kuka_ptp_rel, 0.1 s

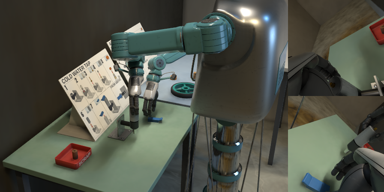R joints 48 26 -81 84 79 -46 -47, 369 -25 50, 0 0 -100, -5 100 0, 37, tips 15 21 125, 21 73 126, 4 72 125. L joints 81 12 -113 84 91 -99 -165, 370 137 140, 0 -1 -100, 50 -87 1, 38, tips 16 -20 124, 21 -72 125, 4 -72 125. Torso joints 478. Base. Camera -300 1354 886, 41 -80 -44, -89 -45 -1

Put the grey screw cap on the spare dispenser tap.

R: PTP_REL {A1 0.00, A2 -0.01, A3 0.01, A4 -0.05, A5 0.05, A6 0.00, A7 -0.06}
L: PTP_REL {A1 -0.01, A2 -0.03, A3 0.00, A4 -0.07, A5 0.00, A6 -0.01, A7 -0.04}
L: GRIP(48.4)
L: SET_thumb({thumb_x -1.1, thumb_y 4.5, thumb_z 0.0})
L: SET_index({index_x 0.0, index_y -3.9, index_z -0.1})
L: SET_middle({middle_x 0.0, middle_y -4.0, middle_z -0.1})
